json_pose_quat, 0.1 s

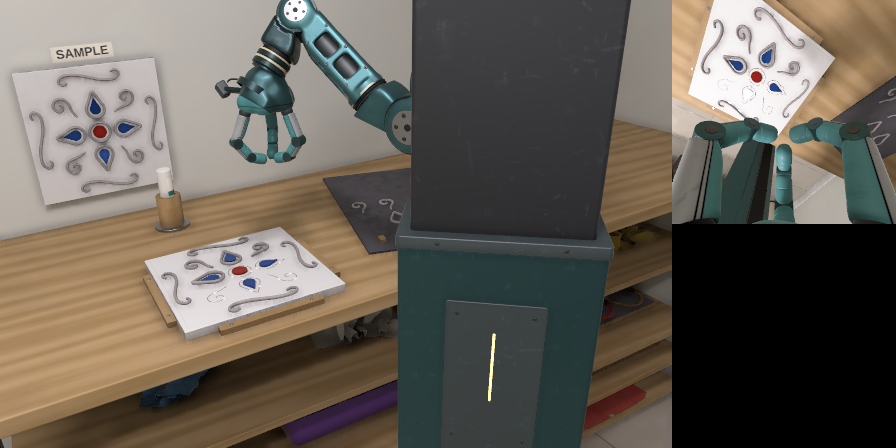R 149 377 206, 0 0 -100, 69 -73 0, 16, tips 0 -17 137, 14 8 136, -14 8 136. Base. Camera -808 30 538, 89 22 -41, 22 -97 -4
{"arm": {"position": [0.149, 0.377, 0.206], "rotation": [0.000, -0.929, -0.369, 0.001], "gripper": 0.016, "thumb": [0.000, -0.017, 0.137], "index": [0.014, 0.008, 0.136], "middle": [-0.014, 0.008, 0.136]}, "base": [0.000, 0.000, 0.000]}

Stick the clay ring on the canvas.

{"arm": {"position": [0.183, 0.343, 0.201], "rotation": [0.000, -0.940, -0.342, 0.001], "gripper": 0.049, "thumb": [0.000, -0.032, 0.137], "index": [0.028, 0.016, 0.137], "middle": [-0.029, 0.017, 0.137]}}
